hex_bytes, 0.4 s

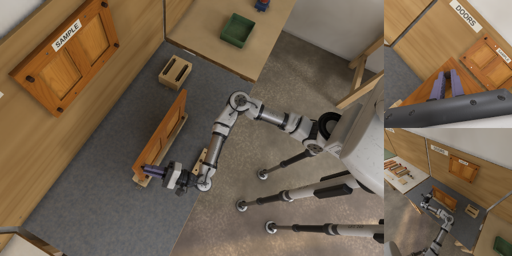R -88 888 186, -97 -17 19, 23 -86 45, 14. Base. Camera 1143, 9 92 37, 100 -9 0

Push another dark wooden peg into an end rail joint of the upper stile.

7DC7FD86E800800800FEF800800800
